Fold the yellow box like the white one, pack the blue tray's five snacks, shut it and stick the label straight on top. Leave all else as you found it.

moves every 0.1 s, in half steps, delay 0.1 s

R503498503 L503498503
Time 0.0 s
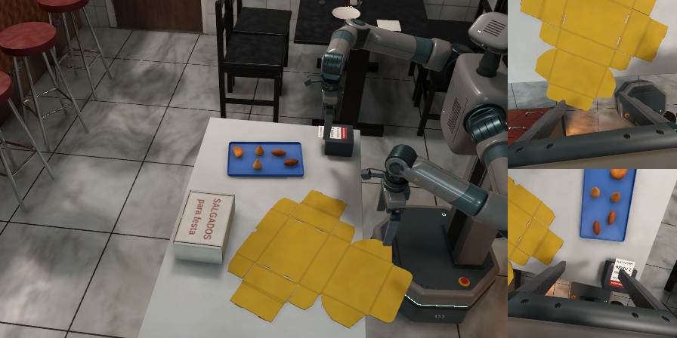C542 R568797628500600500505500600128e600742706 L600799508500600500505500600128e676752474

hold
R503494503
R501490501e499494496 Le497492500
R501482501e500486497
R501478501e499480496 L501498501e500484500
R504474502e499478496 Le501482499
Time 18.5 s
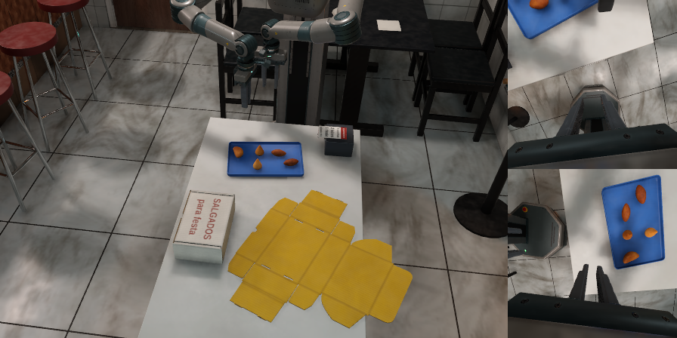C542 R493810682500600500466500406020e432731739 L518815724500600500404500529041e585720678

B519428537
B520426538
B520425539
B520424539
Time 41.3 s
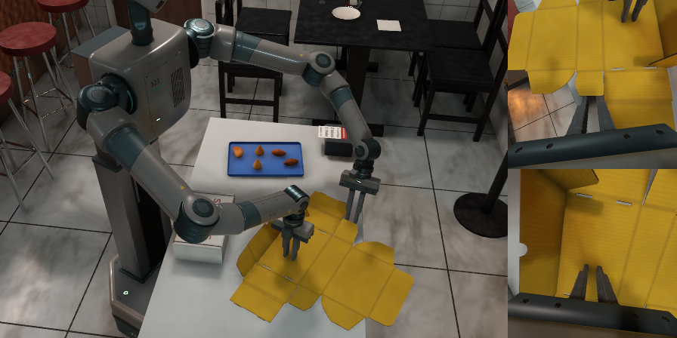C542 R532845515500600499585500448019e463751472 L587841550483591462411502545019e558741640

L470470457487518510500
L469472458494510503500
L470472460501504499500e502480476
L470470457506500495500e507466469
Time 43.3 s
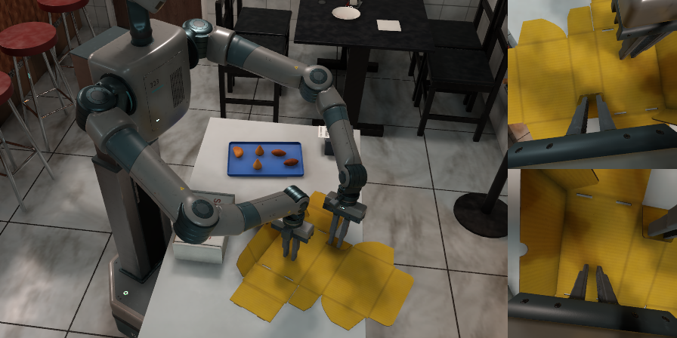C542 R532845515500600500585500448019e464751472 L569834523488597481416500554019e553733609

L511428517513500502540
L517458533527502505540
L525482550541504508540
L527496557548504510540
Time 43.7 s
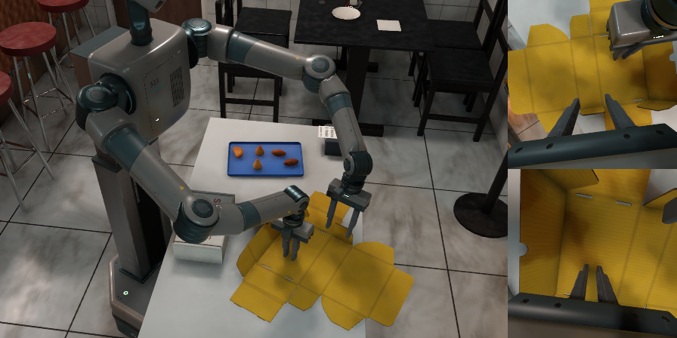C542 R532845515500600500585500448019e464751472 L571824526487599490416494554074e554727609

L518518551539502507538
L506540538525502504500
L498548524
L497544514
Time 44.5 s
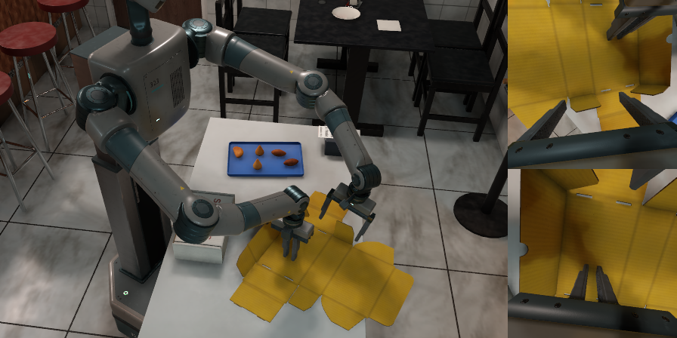C542 R532845515500600500585500448019e464751472 L573832535483598511418479553127e548734597

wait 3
R497532503 L494502508e504494504
R499532501 L487500518500502500500
L480488522
L478474521
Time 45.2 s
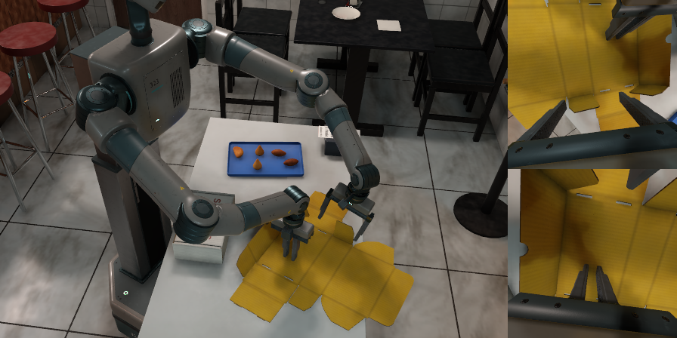C542 R532845515500600500585500448019e464751472 L572832536483598511418479553127e549733598

L474466519
L468468522
L463470524501500504500
L460476527
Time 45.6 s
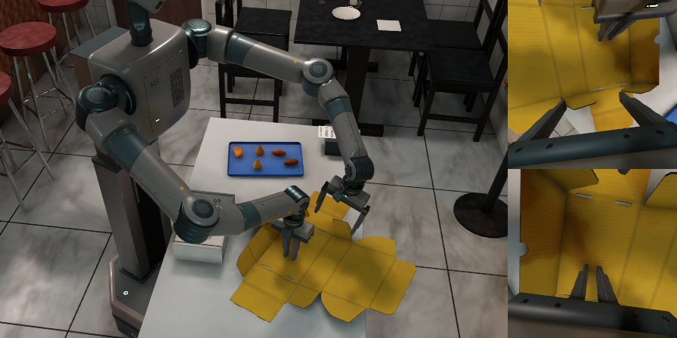C542 R532845515500600500585500448019e464751473 L569827539485598510418481554128e553726605

L457482530e512476527
L455488531
L452494531
L452498531
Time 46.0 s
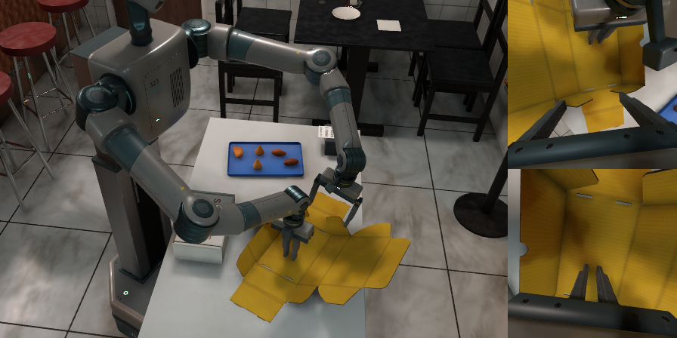C542 R532845515500600500585500448019e464751473 L562822543485598510418482554128e556719613

L452504531
L454510533
L455516531
L457520530e503504509
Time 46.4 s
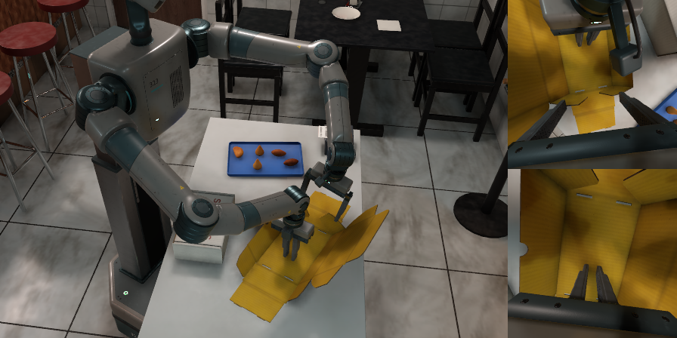C542 R532845515500600500585500448019e464751473 L555821548485598510418482554128e558718618

L462524527
L470526523503500503500
R497532503 L478528518499500496500
R494532503 L488530511493500490500
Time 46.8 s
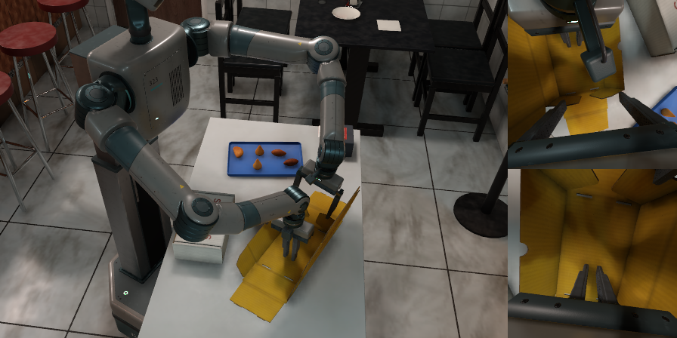C542 R532845515500600500585500448019e464751473 L549823552485598509418483554127e558716621

L496528507490500487500
L498524504492500488495
L503522500496500493500
L507516496500500500486
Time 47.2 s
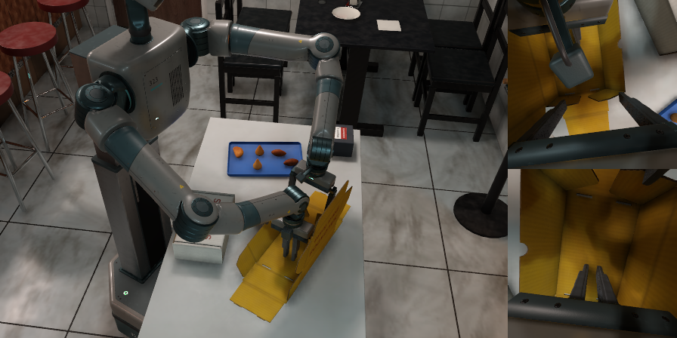C542 R532845515500600500585500448019e464751473 L548825553494600503417493555122e559715623

L512512492
L514512492501500501488
L514514492
L514514492500500500488
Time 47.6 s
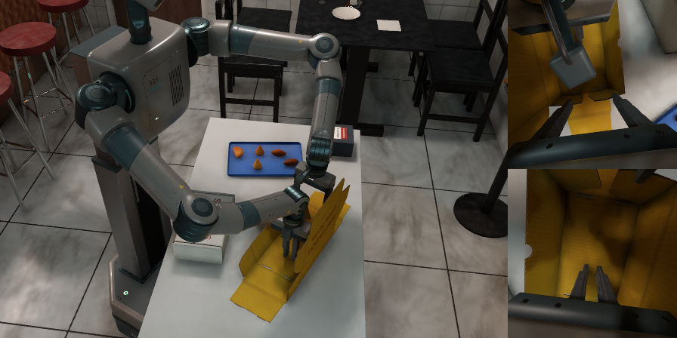C542 R532845515500600500585500448019e464751473 L549826552496600503416495555095e559716623

L516516491499500499500
L516514491497500497489
L516518491496500496500
L514514492497500494495e499504493
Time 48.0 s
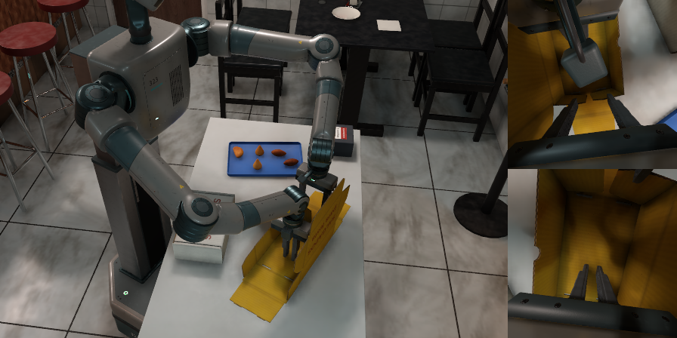C542 R532845515500600500585500448019e464751473 L552826550498600501416498554069e559716623

L510516493e497502489
L507514496
L504518499
L501524501500500503495
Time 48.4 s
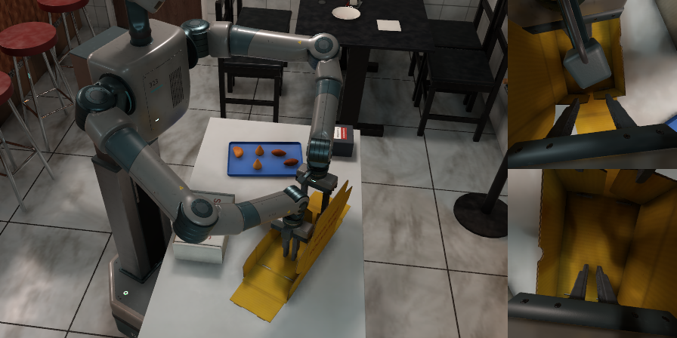C542 R532845515500600500585500448019e464751473 L553826549501600500416501554063e559715622

L499528501
L497526503
L496528504
hold
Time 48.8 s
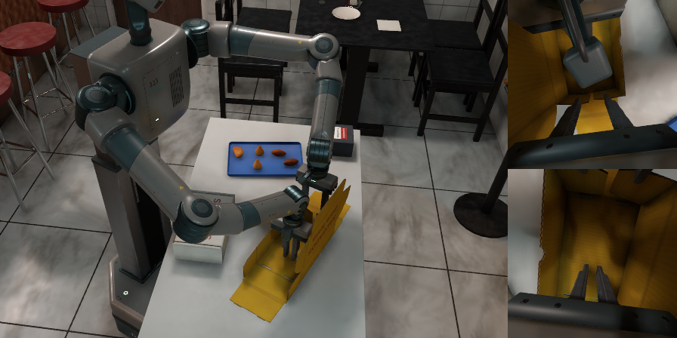C542 R532845515500600500585500448019e464751473 L553827549501600499416502554056e559715622

hold
L494528503503500503491
R496532498 L494528500
hold
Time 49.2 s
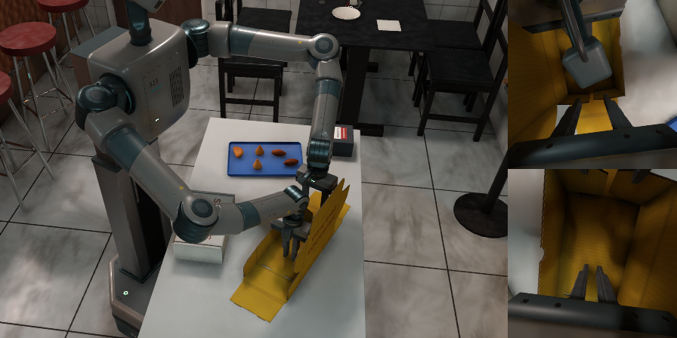C542 R532845515500600500585500448019e464751473 L553828550501600499416501554047e559716622

hold
hold
R496510498 L499522499
R496490498 L500522500
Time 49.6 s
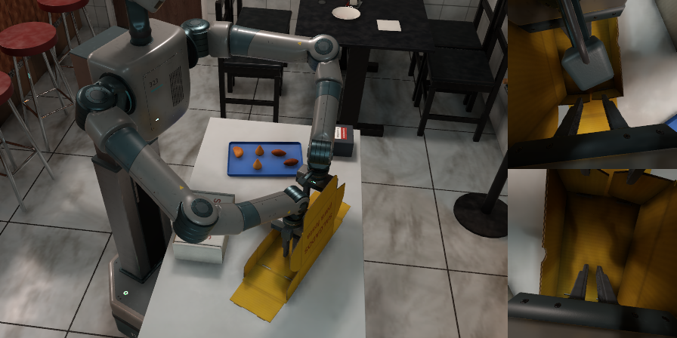C542 R532845515500600500585500448019e464751472 L553828550500600501416499554046e558716621

R496470498
R496448498
R492428491500504500500
R485416484500512500500
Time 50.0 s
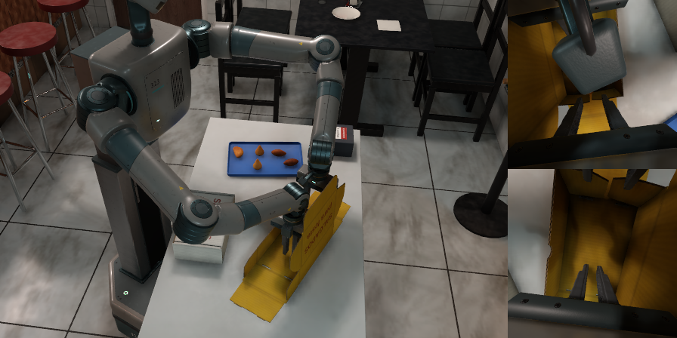C542 R531838515500600500585500448020e463748470 L553828550499600501416499554046e558716621

R468402475500520500500
R457394472500528500500e466440450
R445412477500548500500
R437442488501570501519
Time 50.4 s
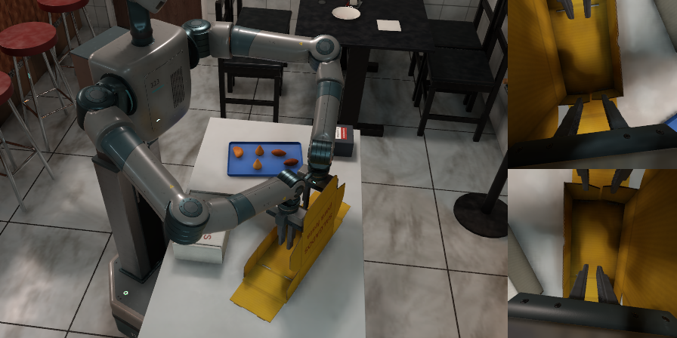C542 R525821511501600500576499435020e457738461 L553828550499600501416499554046e558716621

R428474499501586501500
R422492505501590501534
R419500508500592503500
R418504509501592501500e453518476
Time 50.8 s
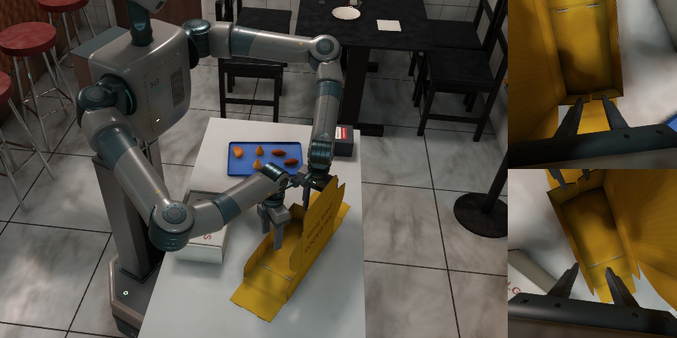C542 R514818511501600500540500408064e451739457 L553828550499600501416499554046e558716621

R421508509501592501503
R426516506501590501500
R445544503501582501500
R463572496500570503500
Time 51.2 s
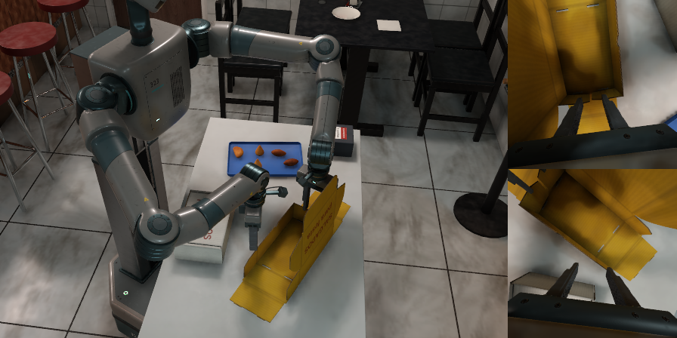C542 R501819512501600500487500401067e442743452 L553828550499600501416499554046e558716621

R485590492500552503500
R502588490500532500508
R513562488500496500500
R519532485500464500505e508498503
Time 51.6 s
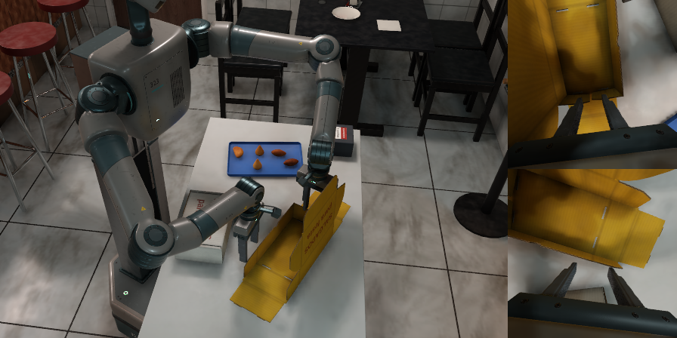C542 R498834511500600500459500409075e437752453 L553828550499600501416499554046e558716621

R523508484500442500500e516480499
R523500487500436500500e518476499
R524498491500434500500e521480502
R527498497499434499500e524482505
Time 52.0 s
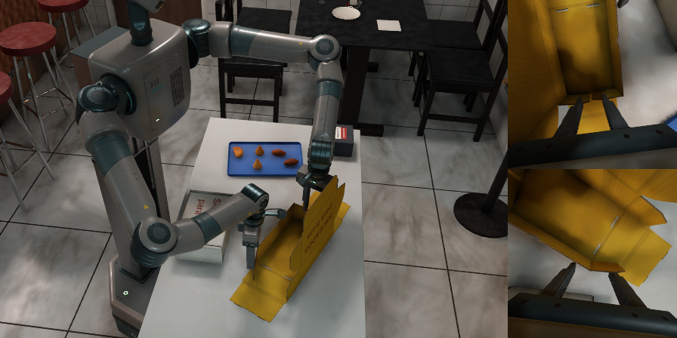C542 R502836508499600500494500400080e440750454 L553828550499600501416499554046e558716621

R530498502500438497500e527484508
R529500508500442500492
R527498511500444500500
R525500518500444500489
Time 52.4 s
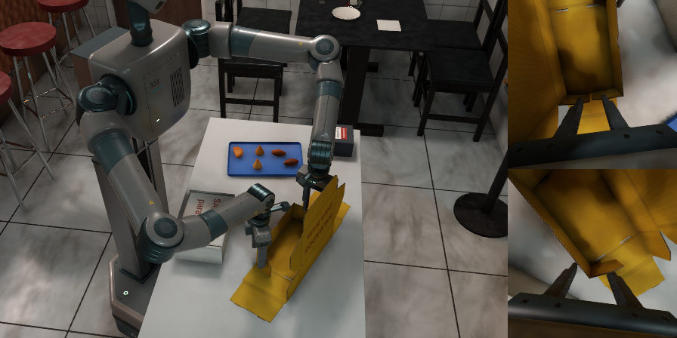C542 R506836508499600500525500403072e443748455 L553828550499600501416499554046e558716621

R522500520500444497500
R522500529501444499481
R518500530500448500500 L499522501
R512500527500452500481
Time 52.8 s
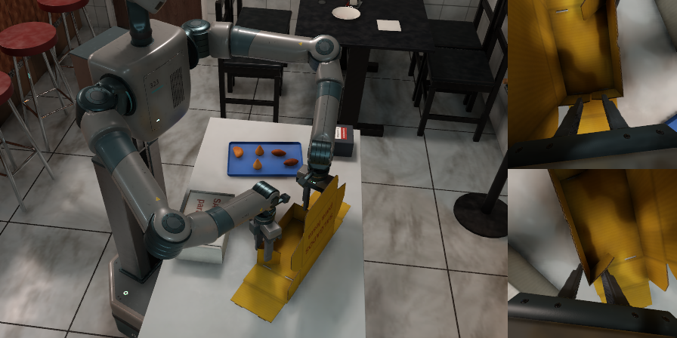C542 R510836512500600500559500419043e449746458 L553828549500600501416499554046e558716621

R506500521500460500500
R507500519500466500490
R501500516500472500487e515490508
R503498511500478500500
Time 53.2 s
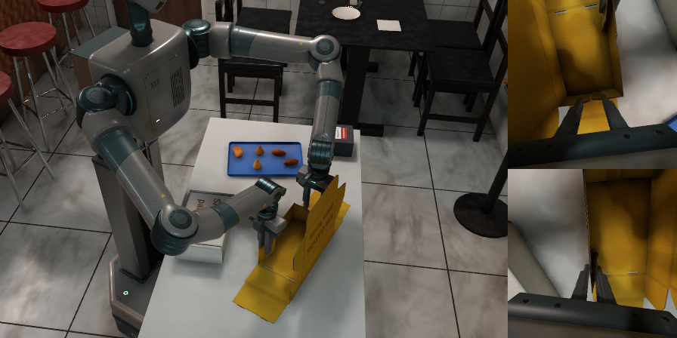C542 R511836516499600500575501434012e452746460 L553828549500600501416499554046e559716621

R501498507
R498500504
hold
hold
R497472503500500500508
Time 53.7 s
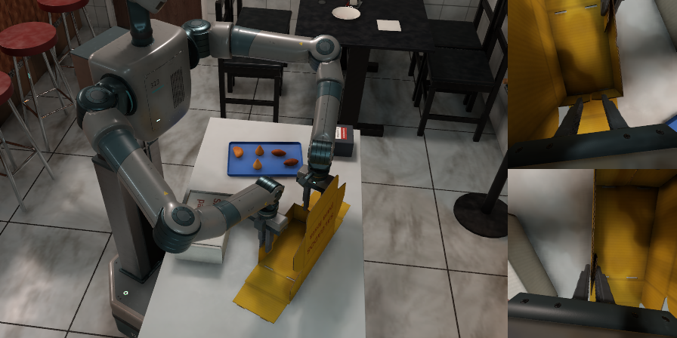C542 R511836516500600500579500438012e453744460 L553828549500600500416499554046e559716622

R497442500501500499500
R496414490506498492500
R492412474513498488500
R496438432520496481500
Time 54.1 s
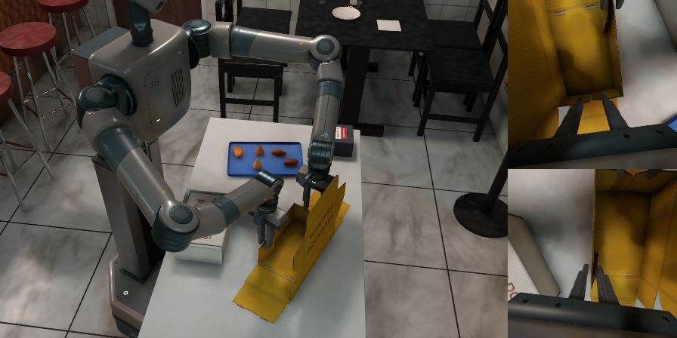C542 R511826516502600502579499439020e449739455 L553828549499600500416499554046e559716621

R500470390526494475494
R508500357529494473500
R511514346529494473486e363510448
R518524348529494473500e385516466
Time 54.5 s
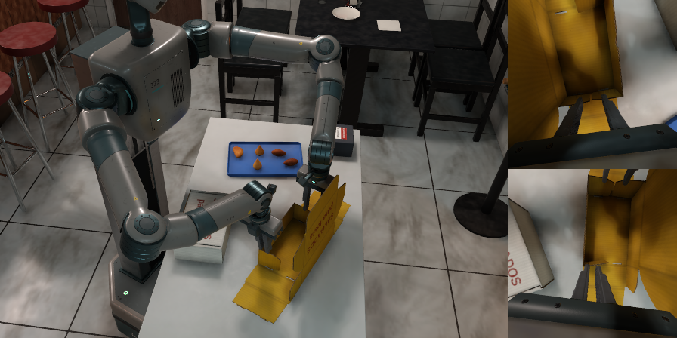C542 R511821501514598515581498441014e432738446 L553828549500600500416499554046e559716622

R527528351528494471500
R546538366526496475500
R566546383525496482500
R581550423523494489500
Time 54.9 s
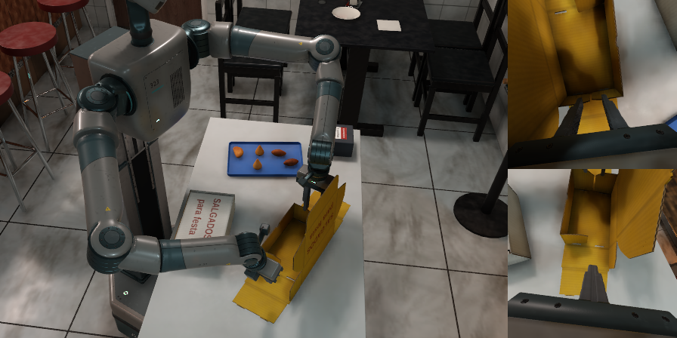C542 R515825475527591532582495443000e416742442 L553828549500600500416500554046e559716622

R592550463523492495500
R588542505523492501500
R574528546521490505500
R545516568514490506500
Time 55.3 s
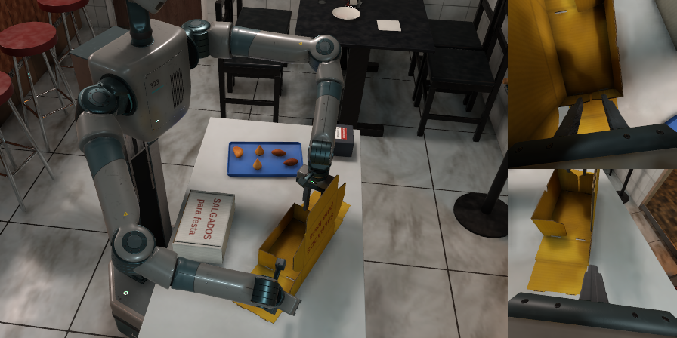C542 R531834465529583548584502446000e434754452 L553828549500600501416499554046e558716622

R501506565506496500500e505506506
R466500546496504496500e441496473
R448498535490512487500e407490453
R452498540488514484500
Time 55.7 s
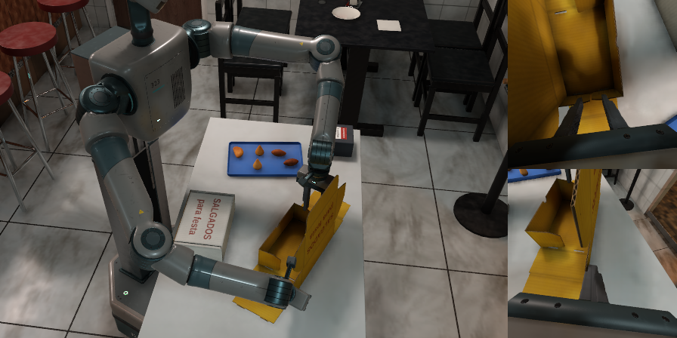C542 R533836474527581552586504448000e434754453 L553828549499600500416499554046e559716621

R460498548486516483500
R471498557486516483500
R483498563488516481500
R494498566485516481500
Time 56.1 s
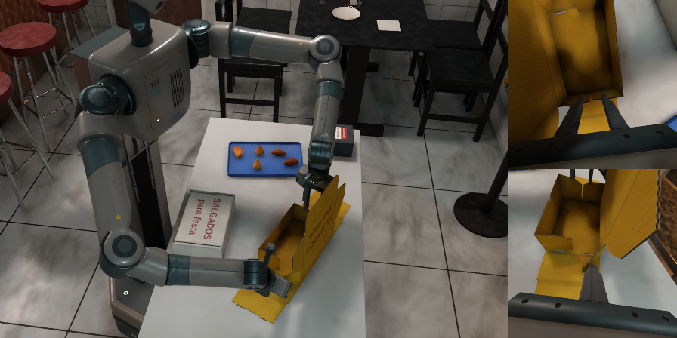C542 R525836482542582540579489440000e417752445 L553828549500600500416499555045e558716622

R507498565479516484500e506490497
R518498563472514488500e528498506
R530498555466514493500e548514518
R538498546462512495500e559530530
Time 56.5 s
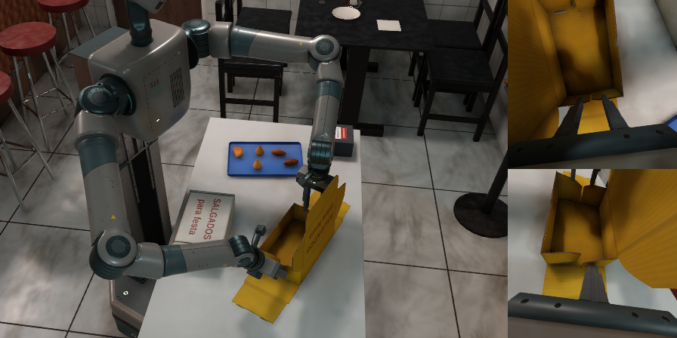C542 R526836493552582525572474435000e419752446 L553828549500600501416499555046e558716621

R549498534460512496500
R552498526462510497500
R553498516465508500500
R548498507470506501500
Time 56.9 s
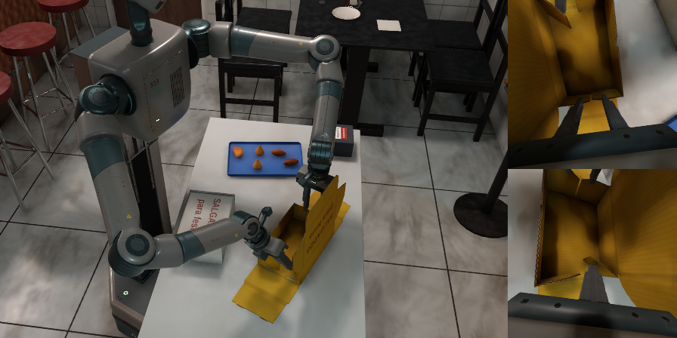C542 R533836498555584506567460438000e427756450 L553828549500600500416499555046e558716621

R538498500479504501500
R520492498
R490468501
R465440503500500503500
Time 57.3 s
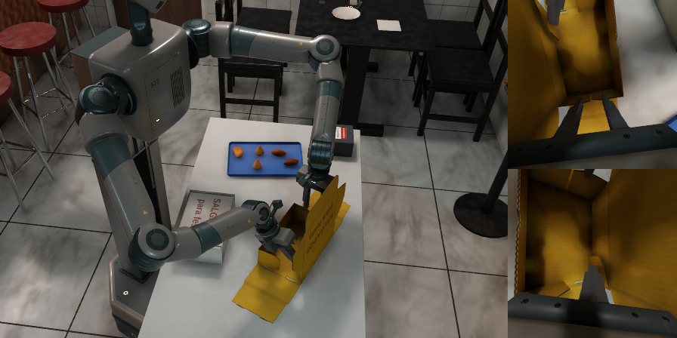C542 R539835499554584492566452442000e436757455 L553828549499600500416499555046e558716621

R445418503501500510500
R432416490502500520500
R414438455505500531500e467422457
R396464416506502538510e446422452
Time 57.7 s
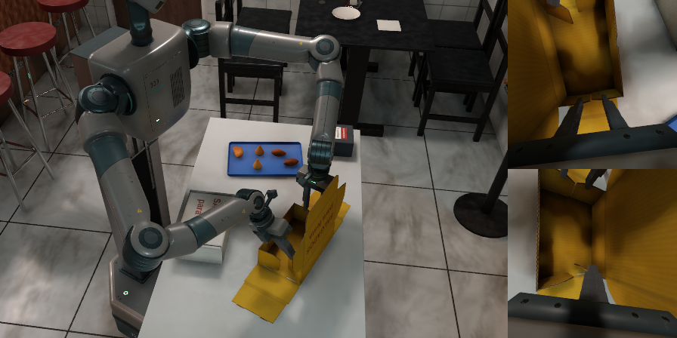C542 R530822499549587493569456442000e432748449 L553828549500600500416500555046e558716621

R384492386507502543500e426430451
R383510374507502543522
R391534370507500543500
R400556374507500543500
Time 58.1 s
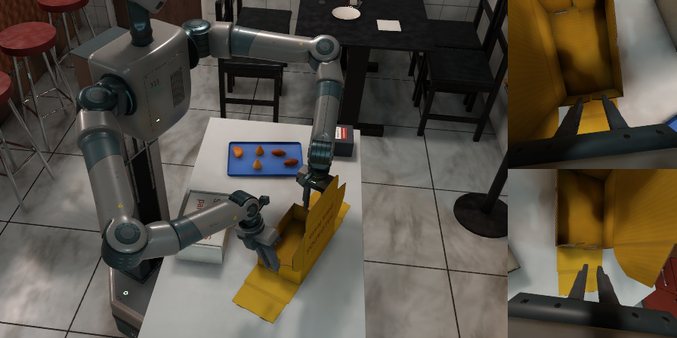C542 R511821480527596496576476440022e419738442 L553828549500600500416499555046e558716622

R413584387507502543500
R429600405506502538500
R455600438503502527500
R478584468501500513503e521532513
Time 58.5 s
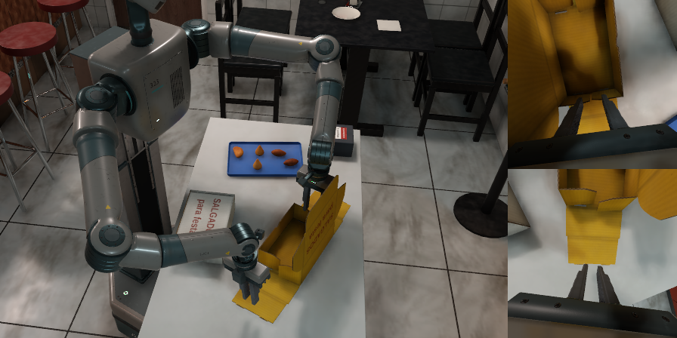C542 R497835461503600500579497439022e417741442 L553828549500600500416499555046e558716622

R495560494
R500538503
hold
hold
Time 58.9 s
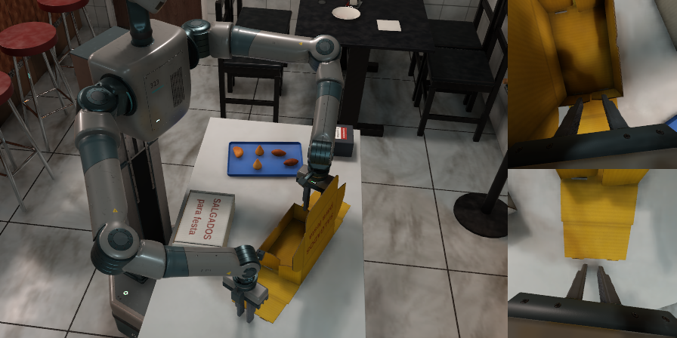C542 R495845458500600501579500439025e419744443 L553828549500600500416499555046e558716622

R501500501
hold
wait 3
R506500500
R511500500500498500500
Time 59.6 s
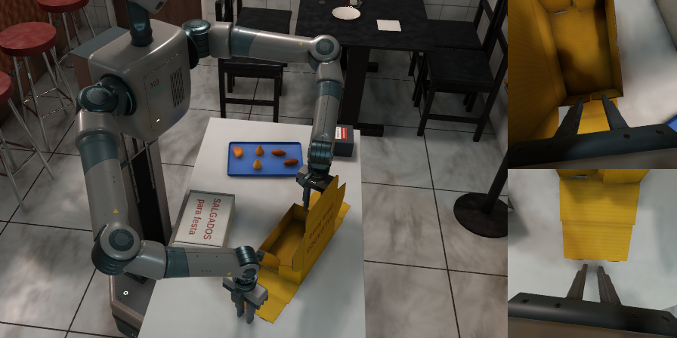C542 R495846459500600500579500439025e419744443 L553828549500600500416499555046e558716621

R517500506
R517500515
R515500519
R511500517501500501500
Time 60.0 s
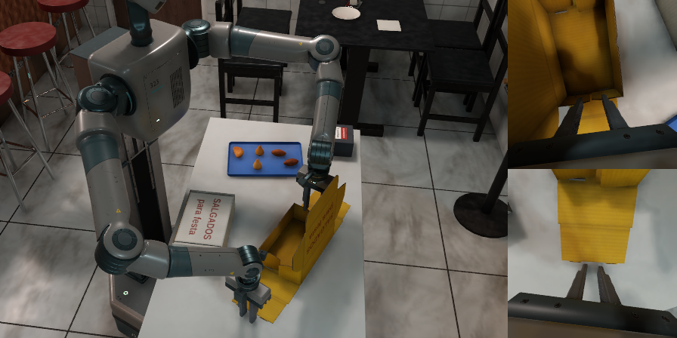C542 R498846460500600500580500440025e421745444 L553828549500600501416499555046e558716621

R507498510508500512500
R504494507518500522500
R504492507525500532500
R504492507526496533500
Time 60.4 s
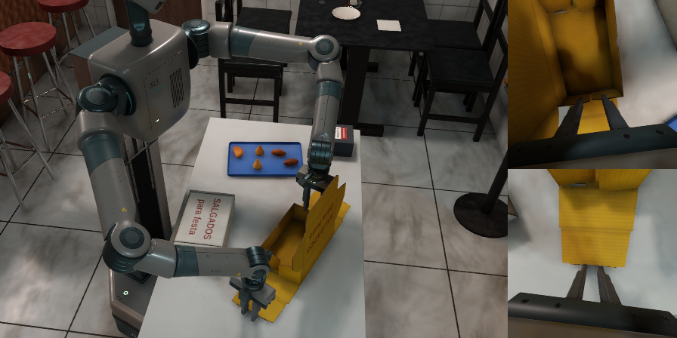C542 R498845461492600505579510440025e425745445 L553828549500600501416500554046e558716621

R507494507518478525500
R508496506508460512500
R507490504504462502500
R505480506
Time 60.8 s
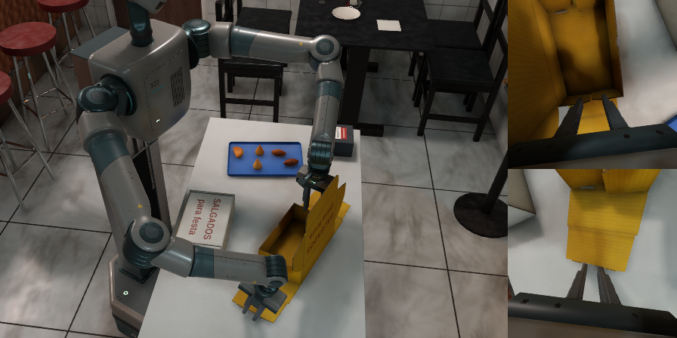C542 R499844460476597511585526455025e436746450 L553828549500600501416499554046e558716621

R505470509
R507462510501498499500e503476494
R508456514500498497500
R511450517499500493500
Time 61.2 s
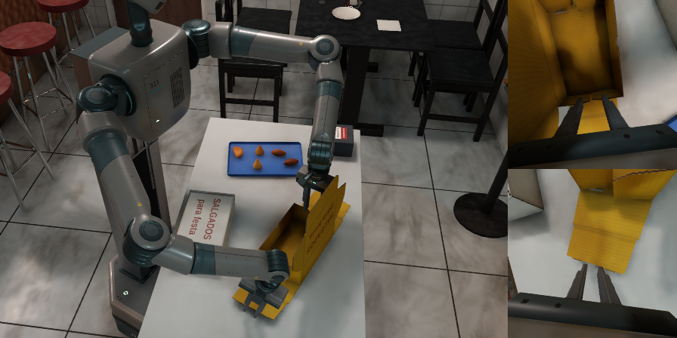C542 R499839461476597511587526458025e436743449 L553828549500600501416499554046e558716622

R513446526496502487500
R516442532492506480500
R519438537489510477500
R524436543489512477500
